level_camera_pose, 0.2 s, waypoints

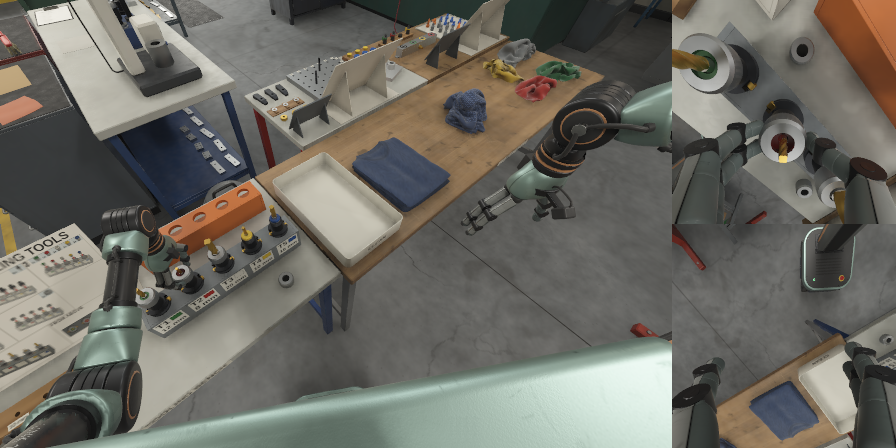R 337 455 326, 0 100 0, -99 0 -16, 126, tips 0 -75 146, 12 74 147, -12 74 147. L -422 705 328, 0 100 0, 10 0 100, 41, tips 0 29 145, 12 -29 146, -12 -29 146. Base. Camera 875, 0 82 57, 100 0 0
R584614332500600500401500484126t500500500i500500500m500500500 L395676332500600500510500600041t500500500i500500500m500500500 B500500500

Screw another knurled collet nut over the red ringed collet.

L395677332500600500551500586026t500481494i500517495m500515496
